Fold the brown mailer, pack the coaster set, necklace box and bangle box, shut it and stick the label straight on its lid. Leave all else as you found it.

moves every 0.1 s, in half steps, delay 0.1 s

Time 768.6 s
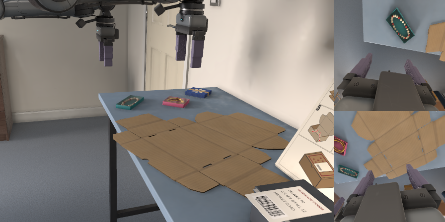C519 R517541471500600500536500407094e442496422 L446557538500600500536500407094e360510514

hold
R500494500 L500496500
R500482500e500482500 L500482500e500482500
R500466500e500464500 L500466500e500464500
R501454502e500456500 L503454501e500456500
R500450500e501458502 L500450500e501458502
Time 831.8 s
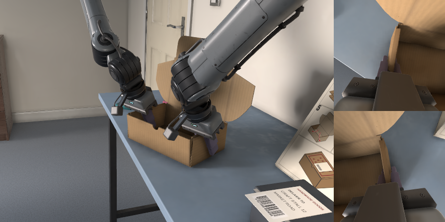C519 R534591436533588536574500433014e547483360 L492592474531589534574500433013e435479504

R497520499
R498520501
R498520501
hold
hold
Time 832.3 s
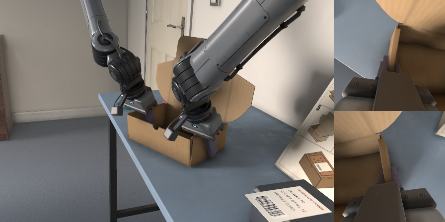C519 R533592436532588534574500432014e548483361 L492592474531589534574500433013e435479504

hold
hold
hold
hold
R498512501505500496520 L501508497503500497521
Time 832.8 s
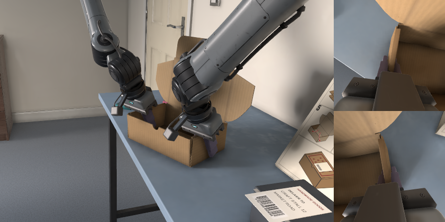C519 R533592436531589534574500432013e548483361 L492592474531589534574500433013e435479504

R501508502504500494500 L500508500506500498500
R506506500500506485500 L498508505515494500500
R510504498499512475500 L495506510526488505500
R508508499500510478500 L497508508521490505500
R501512502 L500512500
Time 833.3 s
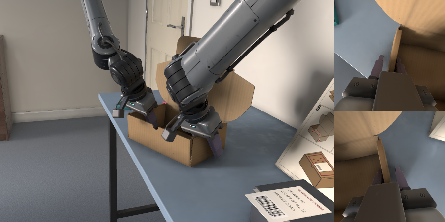C519 R535591435541586531570492429033e545484363 L491591475526586543577509436034e437481501

R499516503 L502516499
R499518503 L502518499
hold
L502516499
hold
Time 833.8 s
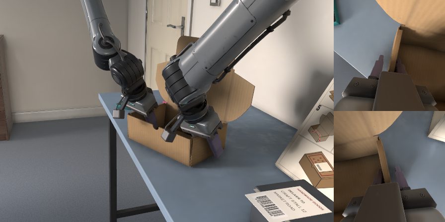C519 R535591435541586530570492429033e544485363 L491592475526587543577509437034e437481500

hold
hold
hold
R501516502503504490500
hold
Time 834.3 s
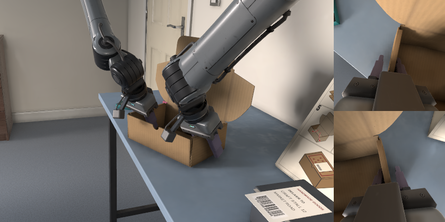C519 R535591435541586530570491429033e545485363 L491592475526587543577509437034e437481501

R499516503
hold
hold
hold
hold
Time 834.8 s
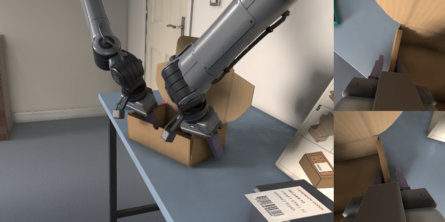C519 R535591435541586530570491429033e544485364 L491592475526587543577509437034e437481501

hold
hold
hold
hold
hold
